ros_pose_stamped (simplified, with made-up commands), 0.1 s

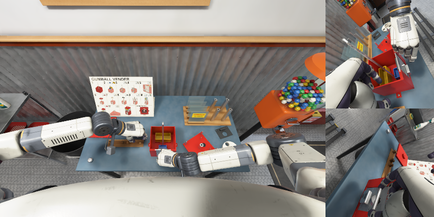R 288 -20 126, 32 -9 -94, 9 99 -6, 30, tips 15 17 124, 15 78 125, 7 45 62, -10 43 56, -22 41 51. L 361 120 231, 0 -1 -100, -25 97 -1, 21, tips 15 -21 124, 15 -72 126, 6 -43 74, -10 -40 66, -21 -39 59. Base. Head 0 56. Camera 121 0 865, 56 0 -83, 0 -100 0
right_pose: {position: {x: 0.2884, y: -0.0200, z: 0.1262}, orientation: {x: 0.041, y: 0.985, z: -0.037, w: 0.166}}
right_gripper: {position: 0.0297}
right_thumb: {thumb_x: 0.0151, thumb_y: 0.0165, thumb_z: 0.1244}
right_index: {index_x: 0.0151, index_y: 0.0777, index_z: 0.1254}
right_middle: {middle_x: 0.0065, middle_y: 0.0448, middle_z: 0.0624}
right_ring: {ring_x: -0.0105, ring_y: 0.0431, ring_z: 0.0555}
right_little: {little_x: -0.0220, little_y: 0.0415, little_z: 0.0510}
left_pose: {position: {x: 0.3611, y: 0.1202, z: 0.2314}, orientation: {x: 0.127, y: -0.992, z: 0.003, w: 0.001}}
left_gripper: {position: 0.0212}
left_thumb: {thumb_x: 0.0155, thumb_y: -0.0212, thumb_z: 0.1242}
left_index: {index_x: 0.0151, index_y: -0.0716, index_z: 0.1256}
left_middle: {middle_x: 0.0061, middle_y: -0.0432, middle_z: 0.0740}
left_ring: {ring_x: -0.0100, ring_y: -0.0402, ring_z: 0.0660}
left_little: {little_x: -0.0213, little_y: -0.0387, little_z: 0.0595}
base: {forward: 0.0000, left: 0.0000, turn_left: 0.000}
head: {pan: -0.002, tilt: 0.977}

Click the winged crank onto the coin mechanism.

right_pose: {position: {x: 0.2853, y: -0.0159, z: 0.1175}, orientation: {x: 0.035, y: 0.964, z: -0.031, w: 0.260}}
right_gripper: {position: 0.0145}
right_thumb: {thumb_x: 0.0160, thumb_y: 0.0374, thumb_z: 0.1203}
right_index: {index_x: 0.0172, index_y: 0.0571, index_z: 0.1213}
right_middle: {middle_x: 0.0065, middle_y: 0.0448, middle_z: 0.0623}
right_ring: {ring_x: -0.0107, ring_y: 0.0434, ring_z: 0.0551}
right_little: {little_x: -0.0215, little_y: 0.0415, little_z: 0.0510}
left_pose: {position: {x: 0.3608, y: 0.1200, z: 0.2313}, orientation: {x: 0.127, y: -0.992, z: 0.003, w: 0.001}}
left_gripper: {position: 0.0211}
left_thumb: {thumb_x: 0.0155, thumb_y: -0.0205, thumb_z: 0.1242}
left_index: {index_x: 0.0144, index_y: -0.0719, index_z: 0.1255}
left_middle: {middle_x: 0.0058, middle_y: -0.0436, middle_z: 0.0739}
left_ring: {ring_x: -0.0101, ring_y: -0.0403, ring_z: 0.0656}
left_little: {little_x: -0.0211, little_y: -0.0389, little_z: 0.0586}
head: {pan: -0.003, tilt: 0.977}
